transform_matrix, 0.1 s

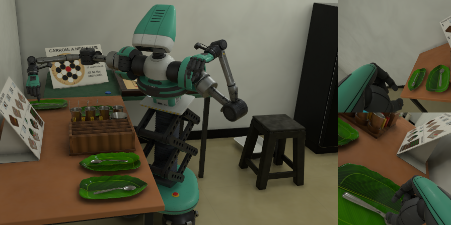R 382 -642 54, -6 9 -99, 75 66 2, 11, tips 14 28 125, 15 65 126, 6 44 74, -10 40 66, -21 39 59. L 370 330 350, 47 -9 -88, -87 14 -48, 8, tips 15 -30 125, 15 -63 126, 7 -44 74, -10 -40 66, -21 -39 59. Base. Camera 1864 1038 816, -82 -45 -36, -49 87 4
right matrix: -0.661 0.748 -0.061 0.382 0.743 0.664 0.091 -0.642 0.108 0.015 -0.994 0.054; gripper: 0.011; thumb: 0.014 0.028 0.125; index: 0.015 0.065 0.126; middle: 0.006 0.044 0.074; ring: -0.010 0.040 0.066; little: -0.021 0.039 0.059
left matrix: -0.168 -0.867 0.469 0.370 -0.986 0.144 -0.087 0.330 0.008 -0.477 -0.879 0.350; gripper: 0.008; thumb: 0.015 -0.030 0.125; index: 0.015 -0.063 0.126; middle: 0.007 -0.044 0.074; ring: -0.010 -0.040 0.066; little: -0.021 -0.039 0.059
base: 0.000 0.000 0.000

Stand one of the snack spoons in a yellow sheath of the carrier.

right matrix: -0.662 0.747 -0.065 0.379 0.742 0.665 0.082 -0.656 0.105 0.006 -0.994 0.041; thumb: 0.015 0.028 0.124
left matrix: -0.168 -0.867 0.469 0.370 -0.986 0.144 -0.086 0.330 0.008 -0.476 -0.879 0.350; gripper: 0.009; index: 0.015 -0.064 0.126; little: -0.022 -0.040 0.059
base: 0.000 0.000 0.001
